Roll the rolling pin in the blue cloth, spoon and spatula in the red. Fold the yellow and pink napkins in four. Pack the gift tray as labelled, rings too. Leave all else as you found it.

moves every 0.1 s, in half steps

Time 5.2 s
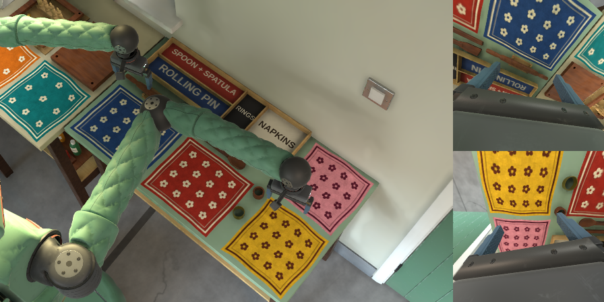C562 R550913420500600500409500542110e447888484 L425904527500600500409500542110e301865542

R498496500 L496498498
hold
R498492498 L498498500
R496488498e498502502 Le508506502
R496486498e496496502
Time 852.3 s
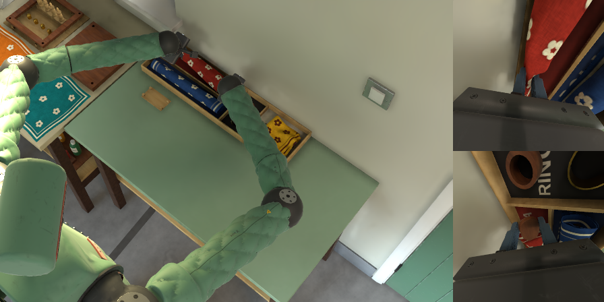C562 R508946545504585552444545431039e540871396 L461947591518585549445550433012e338873510

hold
hold
hold
hold
hold
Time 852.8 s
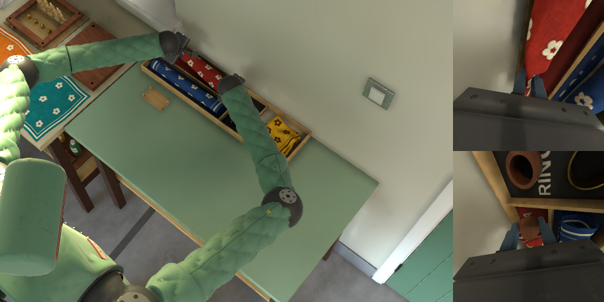C562 R508946545504585552444545431039e540871396 L461947591518585549445550433012e338873510

hold
hold
hold
hold
hold
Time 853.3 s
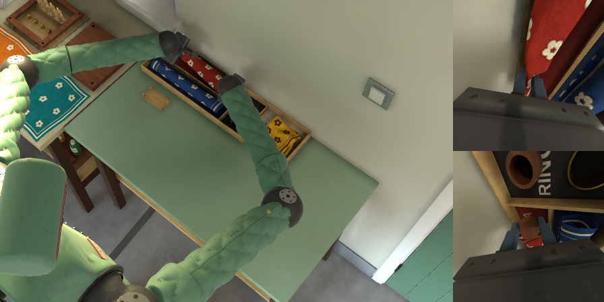C562 R508946545504585552444545431039e540871396 L461947591518585549445550433012e338873510

hold
hold
hold
hold
hold
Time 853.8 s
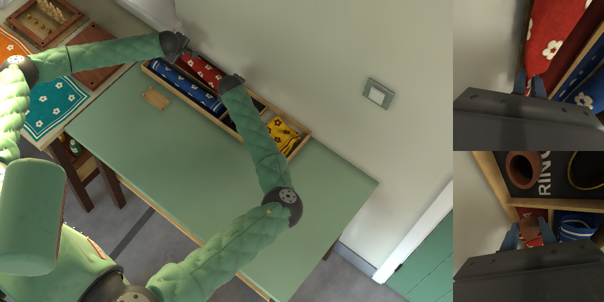C562 R508946545504585552444545431039e540871396 L461947591518585549445550433012e338873510

hold
hold
hold
hold
hold
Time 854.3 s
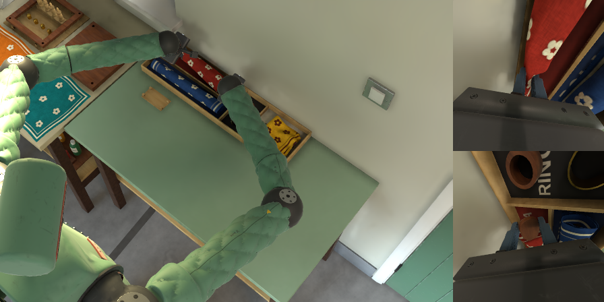C562 R508946545504585552444545431039e540871396 L461947591518585549445550433012e338873510

hold
hold
hold
hold
hold
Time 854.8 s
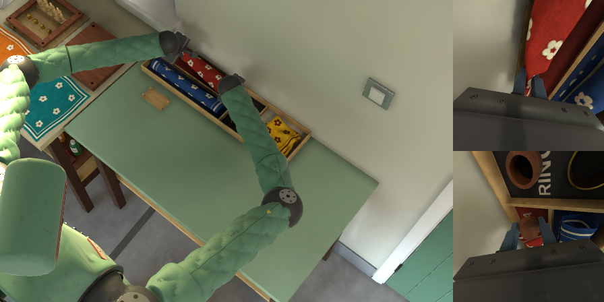C562 R508946545504585552444545431039e540871396 L461947591518585549445550433012e338873510

hold
hold
hold
hold
R500500498
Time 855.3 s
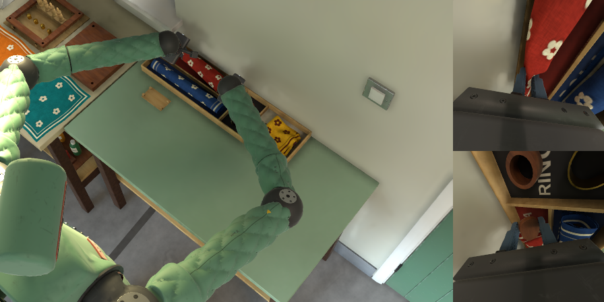C562 R508946545504585552444545431039e540871396 L461947591518585549445550433012e338873510

R500502500502500502510
R500500500502500500504
R502498498500500500510
R502496498
hold
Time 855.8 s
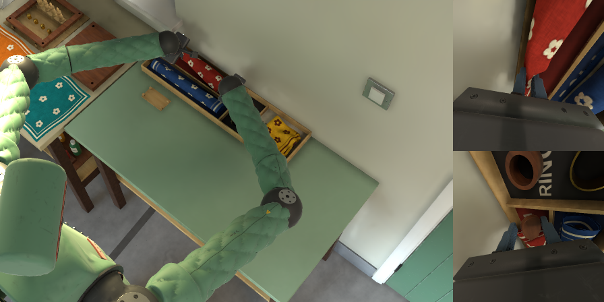C562 R509946546503585553443545431049e539872396 L461947591518585549445550433012e339873510

R500494496
R500492494
R501484490
R499476484500500500503
R497466480
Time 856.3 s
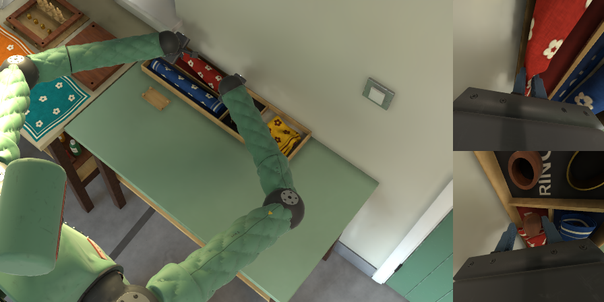C562 R509944544503585553443545431052e541871395 L461947591518585549445550433012e338873510

R497460476500500500504
R498452470
R500446462
R511450445500498500500e534480470
R526454427500498500504e545480452
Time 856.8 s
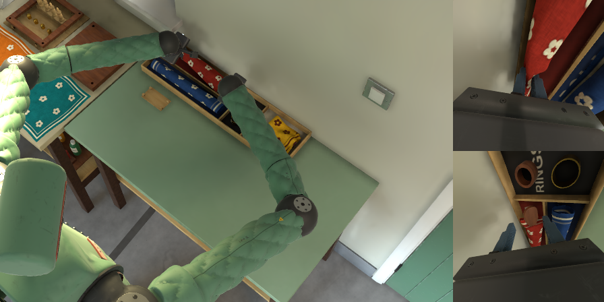C562 R509932535503585553444545431056e550865387 L461947591518585549445550433012e339873510

R532458422e545484446
R530460422
R528464425
R528466427500500500504
R528470429
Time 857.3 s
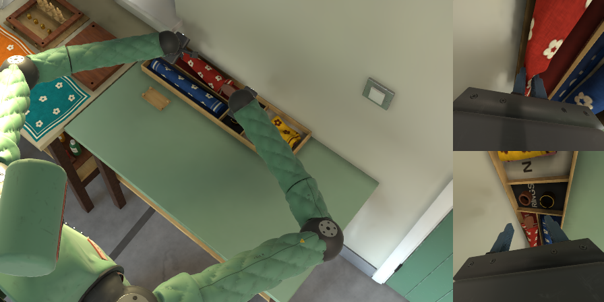C562 R518922514504585553444546431064e564860368 L461947591518585549445550433012e338873510

R528474431
R528476431e527486449
R526478435498500502504
R523480437
R523484439500500500500
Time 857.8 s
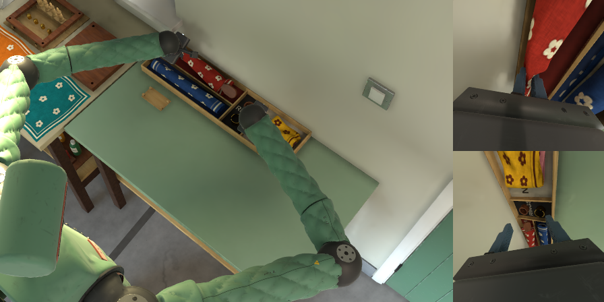C562 R525916497503585553443545431068e573856351 L461947591518585549445550433012e338873510

R523488441
R523488443500500500504
R521490445
R521492447
R519494449e510490462
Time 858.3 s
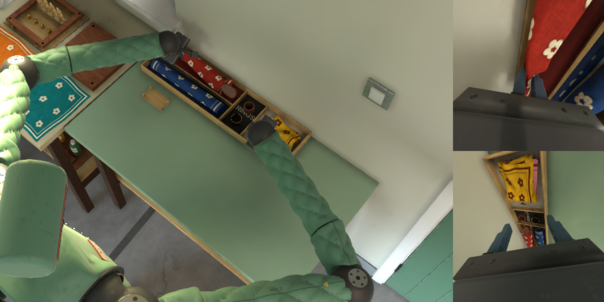C562 R531913482503585553444545431072e577855336 L461947591518585549445550433012e339873510

R519496449500500500504
R519496453
R519496453
R518496455
R514496459500500500504
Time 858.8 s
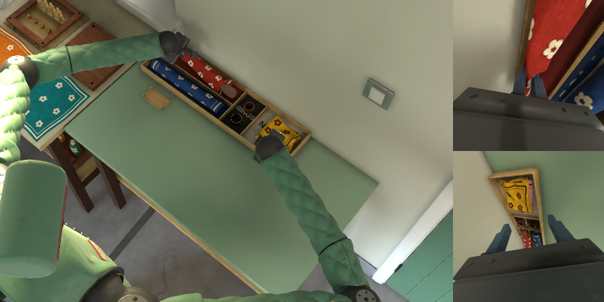C562 R537913469504585553444546431076e580852323 L461947591518585549445550433012e339873510

R514496461
R514498463
R507498476
hold
hold
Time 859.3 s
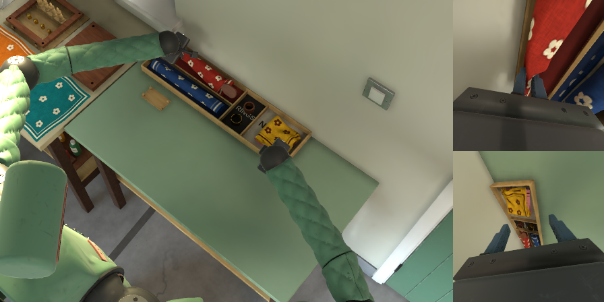C562 R539913462503585553444546431080e581851315 L461947591518585549445550433012e339873510

hold
hold
hold
L498498498500500500505
hold
hold
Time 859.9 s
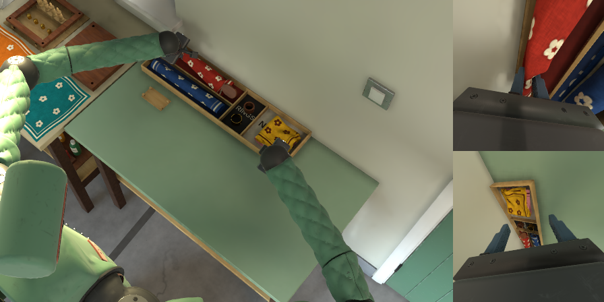C562 R539913462504585553444545431080e581851315 L461947591518585549445550433017e339873510

hold
L500496498500500498505
L500498498
L500500496500500500509
L498498496
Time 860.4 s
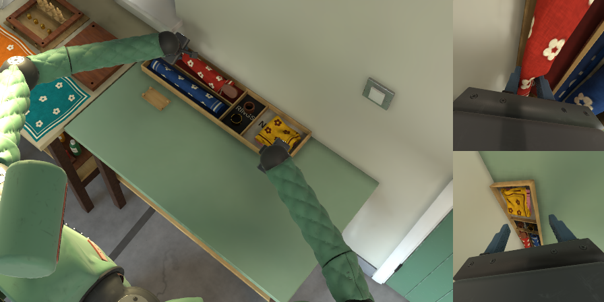C562 R539913462504585553444546431080e581851315 L461948591519585549445550433031e339873510

L496498494498500502511
L496496494496500504500
L498494494494500506511
L498492496494500506500
L498492498494500506508
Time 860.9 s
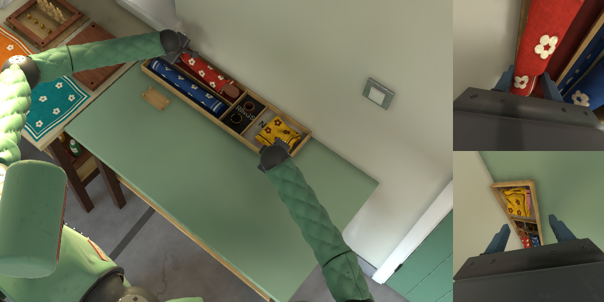C562 R539913462504585553444545431080e581851315 L461948590516588545443545431053e340873510

L498494498494500506500
L498494498496500504500e530496506
L498494498498500502500
hold
hold
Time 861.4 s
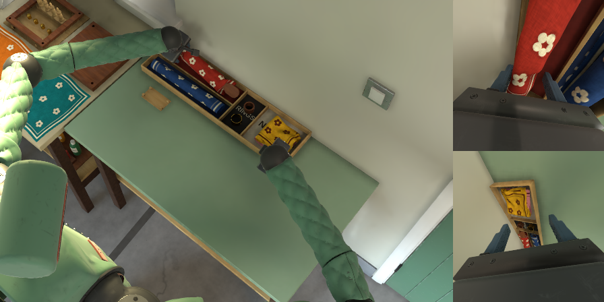C562 R539913462504585553444545431080e581851315 L460947590513590542442541430061e341871511

hold
L498490496500500500503
L498482492
L497474488
L495470486
L495466484
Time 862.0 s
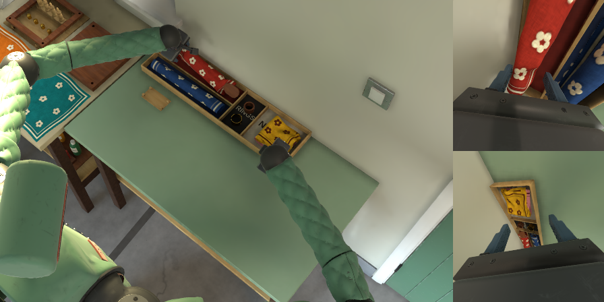C562 R539913462504585553444545431080e581851315 L460942588513590542442541430064e339869512

L495466484
L495466484
L495466484
L497466484
L497466486500502500503e506488504
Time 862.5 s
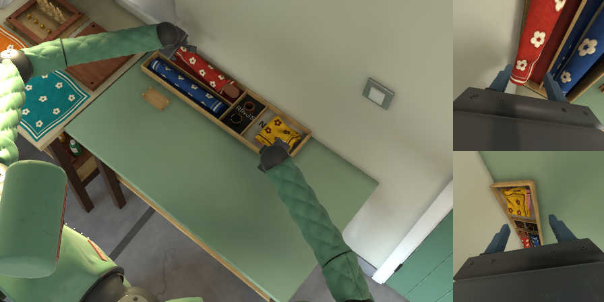C562 R539913462504585553444546431080e581851315 L459934584513590542442541430064e335867512

L499474488502512504500
L500484492503522510500
L500490492501526512500
L502488494501528510500
L506490498503530510500
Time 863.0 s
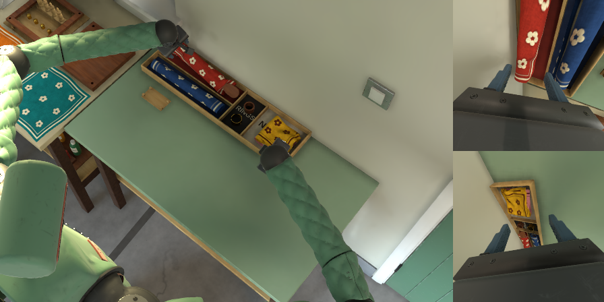C562 R539913462503585553444545431080e581851315 L459930582514590540427537443067e334863513

L508494500503534510500
L510496501503534510500
L510496501503534510500e524494505
L510496501503534510500e526490507
L508494502503534510503
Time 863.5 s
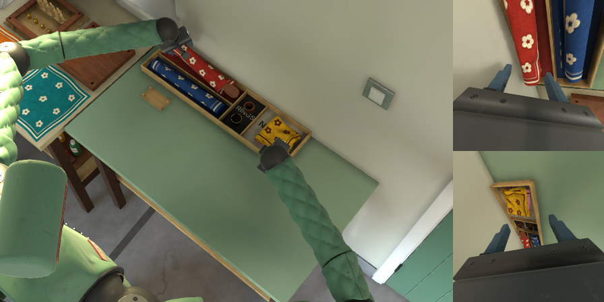C562 R539913462504585553444545431080e581851315 L462930583518591538409530471067e335860514

L510496501503534510500
L510494501503534510500
L510494501503534510500
L510496503503534510500
L510496501503534510500
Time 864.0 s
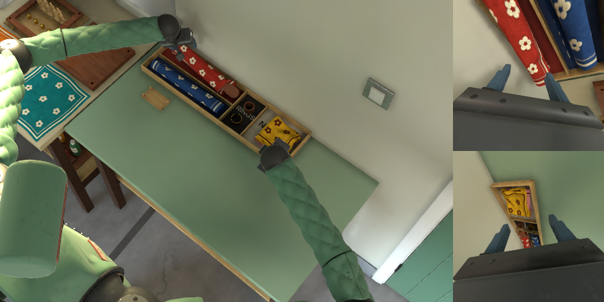C562 R539913462504585553444546431080e581851315 L464930584521591535402521503070e337858515

L510496501505534510500
L512498501505534510500
L512500503505534510500e532496504
L512500505506532508500e532498504
L512498505506532508500e534500504
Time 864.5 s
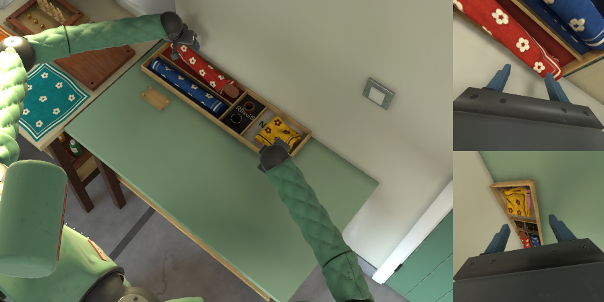C562 R539913462504585553444545431080e581851315 L468930585523592532407511535070e340856516

L512500505504532508500
L512500505506532508500
L512502505506532508500
L512500505506530508500
L508498502504518506500
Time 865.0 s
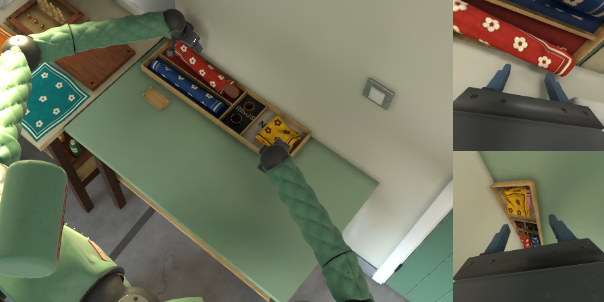C562 R539913462504585553444545431080e581851315 L471932587525593529421502562070e345856516

L502496498502506502500
hold
hold
L504502502
L510510509
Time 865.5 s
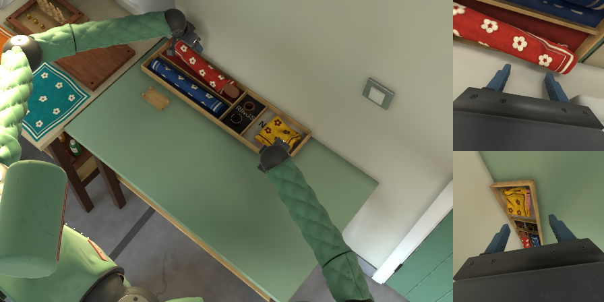C562 R539913462504585553444546431080e581851315 L472932587525593529423500564070e346856517

L510516509
L508518506
L500496498
hold
hold
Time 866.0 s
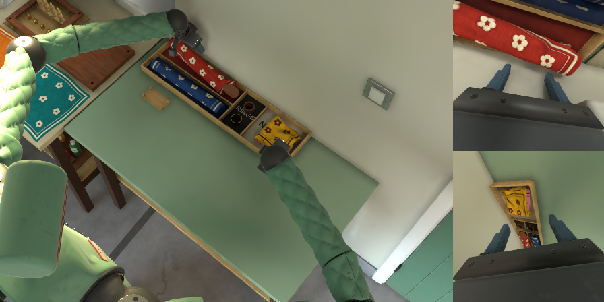C562 R539913462504585553444545431080e581851315 L473934589524593529423500564070e347857516

hold
hold
L501498490500500500504
L503500482500500502510
L503506480
L503510484500500500504
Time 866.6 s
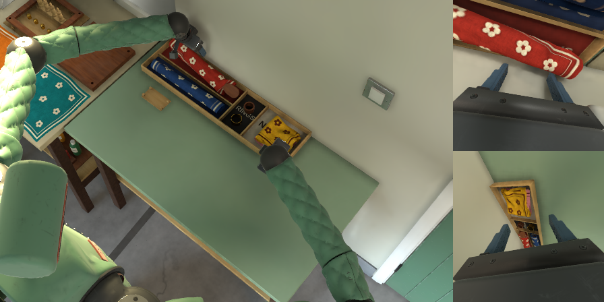C562 R539913462504585553444546431080e581851315 L473935586524593529423500564082e347857516

L499512484
L495508486
L491506485
L489506483
L487508483
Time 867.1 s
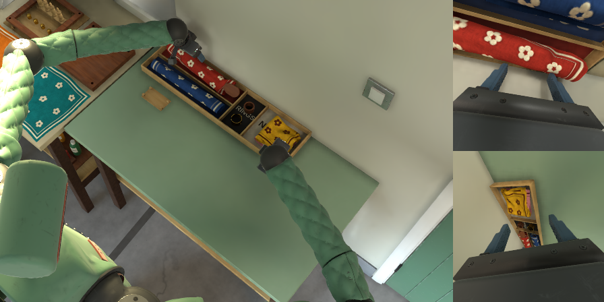C562 R539913462504585553444546431080e581851315 L472939582524593529423500564082e345859516

L487508485
L487508485
L489508485
L491510487
L491510487
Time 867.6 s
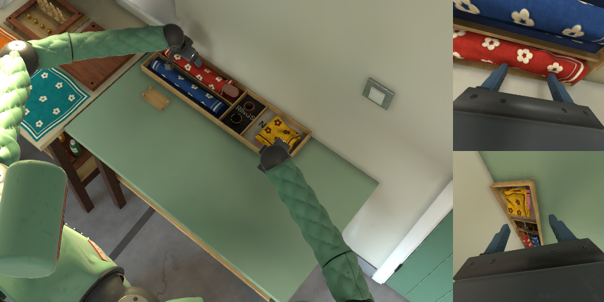C562 R539913462504585553444546431080e581851315 L469942579524593529423500564082e342860515

L491510487
L493508490
hold
hold
hold
hold
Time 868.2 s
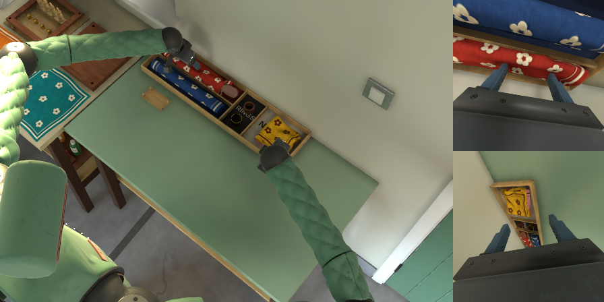C562 R539913462504585553444545431080e581851315 L468944577524593529423500564082e340861515

hold
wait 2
L498494496
L498490496
L498486496
L498484496
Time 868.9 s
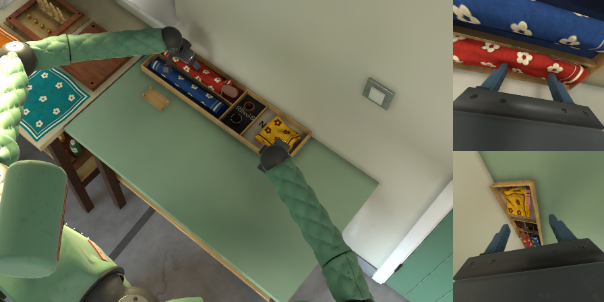C562 R539913462504585553444545431080e581851315 L467943577524593529423500564082e339861515

L498484498e516496503
L500480498
L500476498
L500474498
L500470498
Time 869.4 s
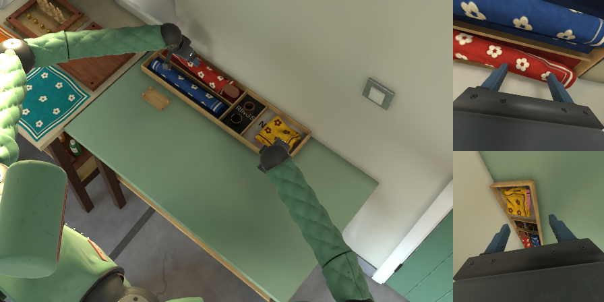C562 R539913462504585553444545431080e581851315 L467938577524593529423500564082e339858515

L502468498
L502468500
L500478500
L498490498
hold
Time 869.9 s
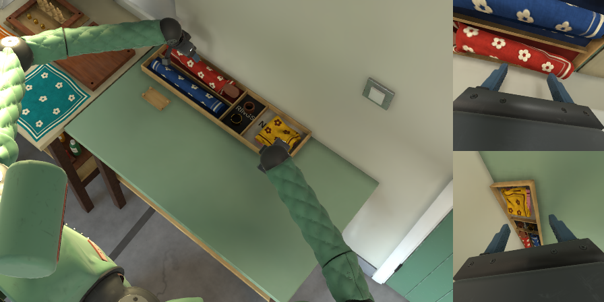C562 R539913462504585553444545431080e581851315 L468932578524593529423500564082e338856516

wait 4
L498496498
hold
hold
hold
L490490491500508502500
L481482485500516504500
L475478485500518504500
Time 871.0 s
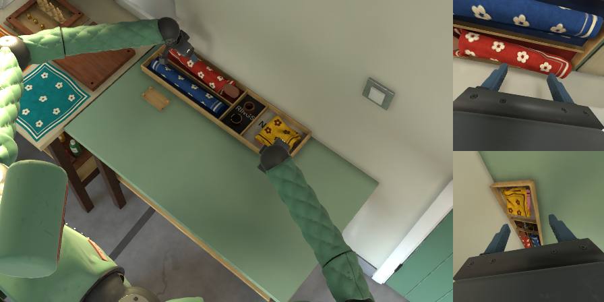C562 R539913463503585553444545431080e581851315 L465931576524593527427499568082e335855516

L477480485500518506500
L477480485498520506500e496488502
L477480487498520504500
L470482492498520504500
L464488496498520504500
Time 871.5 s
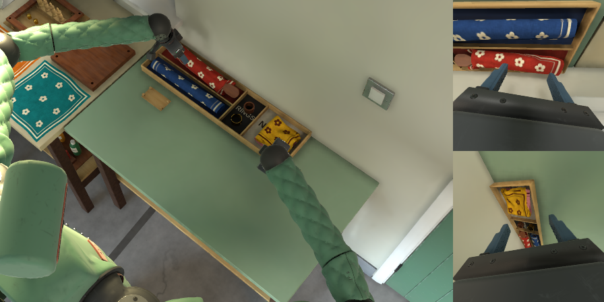C562 R539913462504585553444545431080e581851315 L458926573524595521441497581082e328851515

L460490502498522504500
L460492500496522502500
L458490502496522502500
L460488500498522504500
L460488502498522504500
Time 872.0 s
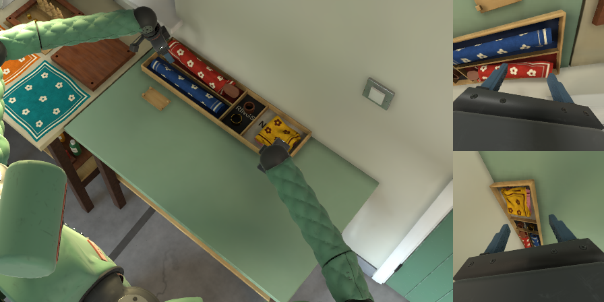C562 R539913462504585553444546431080e581851315 L447925574525596513459498591082e319849514

L462490502496522502500
L464496508496524500500
L465500514498524498500e498500500
L467502516498524498500
L467502516498524498500
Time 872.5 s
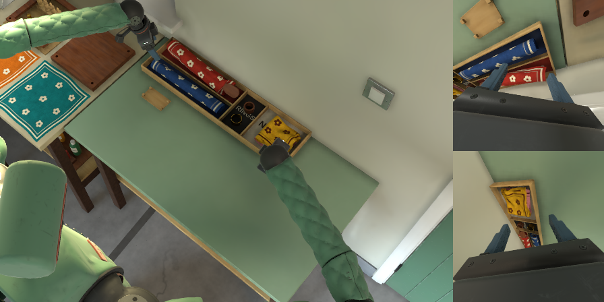C562 R539913462504585553444545431080e581852315 L437925577528596505481501598082e313847512

L467504516498522498500
L465504518498524496500
L465502518500524496500
L467502516500522498500
L467502516498524498500
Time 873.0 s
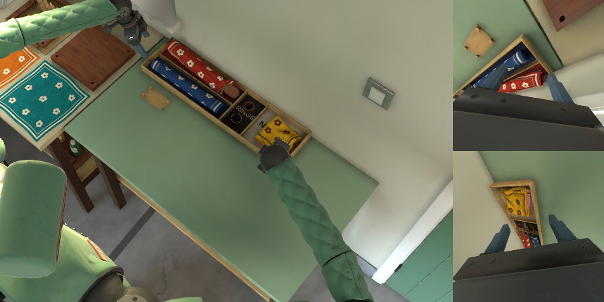C562 R539913462504585553444546431080e581852315 L428927583531595497503502600082e310849511

L469504516498524496500
L473506517498522494500
L477508513500522494500
L481510511500522494500e522510505
L481508513500522494500
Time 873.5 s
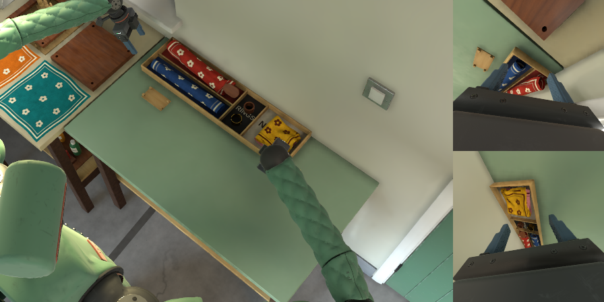C562 R539913462504585553444545431080e581852315 L421930587534593489525503597082e309850510

L483506513500522492500
L483508511500522492500
L481510513500522494500
L483508511500520494500
L490504505500512496500
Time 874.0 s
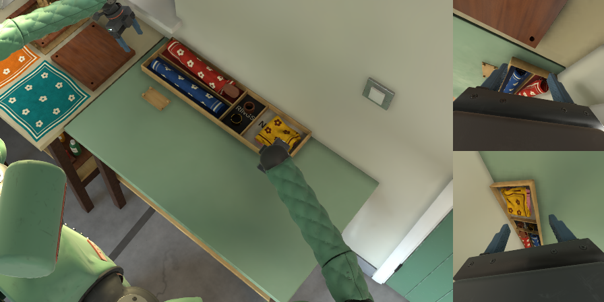C562 R539913462504585553444545431080e581852315 L416933591537591481545500589082e311853510

L496498500500504498500
hold
hold
hold
hold
R497494486500500500503 L495488488500500500504
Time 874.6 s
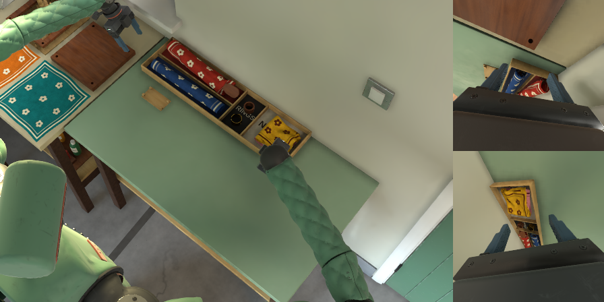C562 R539913462504585553444546431080e581852315 L416933592538590480547500588082e312854510

R494492470500500500507 L489478477500500500507
R490488457 L484468467
R489486451500500500504 L482464461500500500504
R487486445 L476462457
R487486443500500500504 L476462455500500500504e468478490
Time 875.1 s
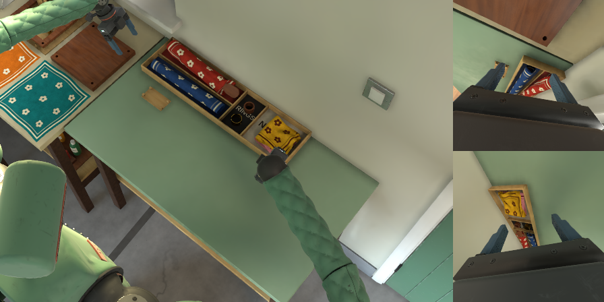C562 R537910451504585553444546431091e581850305 L411926583538591480546500589092e301849507

R487484441 L477458451e468480490
R486484435500500500504 L475454449500500500503e463478486
R484484435 L473456446e463482484
R485484437500500500504 L473454448500502500504
R485484437 L473458450
